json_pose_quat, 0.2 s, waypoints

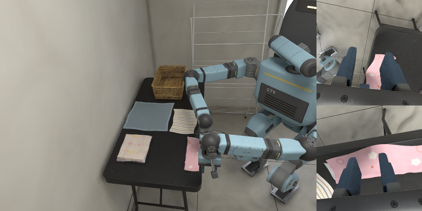R 635 -114 820, 0 0 -100, 71 71 0, 31. L 788 70 912, 0 0 -100, 71 -71 0, 41. Camera 1287 515 1783, -41 -69 -60, -82 57 -9
{"right": {"position": [0.635, -0.114, 0.820], "rotation": [0.002, 0.382, 0.924, -0.001], "gripper": 0.031}, "left": {"position": [0.788, 0.070, 0.912], "rotation": [0.001, -0.923, -0.384, 0.001], "gripper": 0.041}}

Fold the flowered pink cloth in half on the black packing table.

{"right": {"position": [0.654, -0.139, 0.800], "rotation": [0.001, 0.388, 0.922, 0.000], "gripper": 0.071}}
